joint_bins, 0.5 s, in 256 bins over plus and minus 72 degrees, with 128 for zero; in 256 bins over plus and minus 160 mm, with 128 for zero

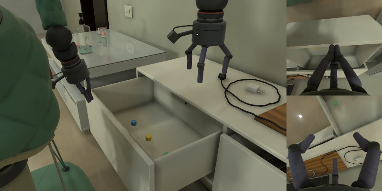R joints 5 52 8 91 -39 33 28, 559 -192 381, 0 0 -100, 0 100 0, 102. L joints 18 15 95 69 -148 22 144, 341 155 233, 26 -4 -97, -28 95 -11, 2. Torso joints 42. Camera 74 -585 631, 51 73 -46, 81 -58 -3

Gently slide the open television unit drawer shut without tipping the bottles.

128 124 135 124 129 129 127 255 128 171 111 113 108 146 157 1 127
